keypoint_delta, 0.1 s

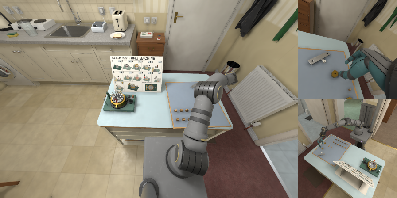R 494 582 558, -21 96 17, 63 0 78, 16, tips 13 20 104, 13 60 106, 5 36 62. Base. Camera 699, 0 81 58, 100 0 0

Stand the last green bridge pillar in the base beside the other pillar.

R550511503505501504508501501t500500500i500500500m500500500 B500500500
